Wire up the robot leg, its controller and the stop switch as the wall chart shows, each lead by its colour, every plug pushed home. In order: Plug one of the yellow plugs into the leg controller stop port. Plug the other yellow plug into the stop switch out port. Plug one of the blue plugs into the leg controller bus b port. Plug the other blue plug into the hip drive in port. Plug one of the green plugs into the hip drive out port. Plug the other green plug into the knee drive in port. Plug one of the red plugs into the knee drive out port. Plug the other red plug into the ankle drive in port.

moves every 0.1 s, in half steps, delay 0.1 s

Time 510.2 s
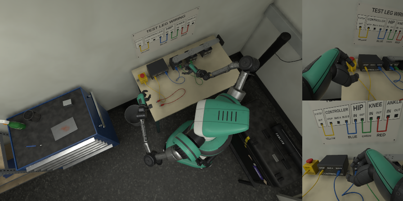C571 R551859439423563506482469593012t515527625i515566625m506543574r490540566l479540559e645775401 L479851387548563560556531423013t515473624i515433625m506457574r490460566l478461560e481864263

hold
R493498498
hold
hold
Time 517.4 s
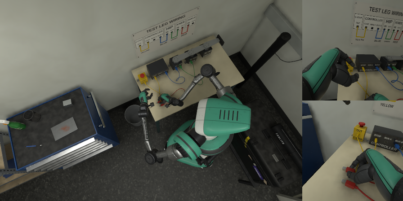C571 R497894380450585487453486587000t517536624i516558625m506544568r491540560l479540554e591819414 L481851389549563560555531422013t515473624i515433625m506457574r490460566l478461560e483864265

R544468460498506499500i502489496m500500497l500501498
R554466468495510497500t501514495i502486495r499501498l500501498
R558460484491512496500t501517494i503483494m500501498
R556454503486508493500t501519493i503481493r500501499l500501499
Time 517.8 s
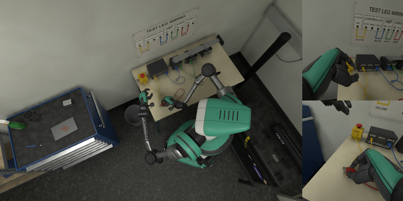C571 R506887372450586488457488589000t516536624i516558625m507544564r490540557l479541552e592816414 L481851389549563560555531422013t515473624i515433625m506457574r490460566l478461560e483864265

R552448528481506490500t502522492i504479491r500502499
R547444550474504488500t502524490i504477489e604452522
R545438567470502487500t502525490i504476489e626450517
R544434578468502487500t503525489e629456505
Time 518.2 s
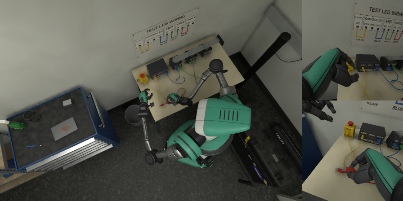C571 R517877377455587479461501592000t516536624i519558626m507545563r490542556l478542551e607809419 L481851389549563560555531422013t515473624i515433625m506457574r490460566l478461560e483864265

R545436584468502485500i501476489
R544434588468502487500
R550436587470506489500
R557442583473510490500t506525490
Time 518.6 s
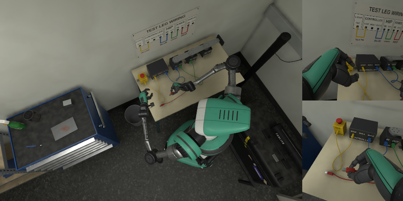C571 R526864393462584462464525590000t515536624i517558626m507545563r490543556l478542551e633803419 L481851389549563560555531422013t515473624i515433625m506457574r490460566l478461560e482864265

R564448577475514492500
R569456572478520493500e574510476
R574460566480524493500e566508474
R577464561480528493500
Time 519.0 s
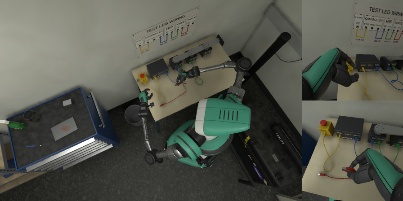C571 R539853409462578451474542587000t517536624i517558626m507545563r490543556l478542551e650805414 L481851389549563560555531422013t515473624i515433625m506457574r490460566l478461560e483864265

R576470558478530495500
R574476552478532495500
R572478548481532497500
R568482543481530497500
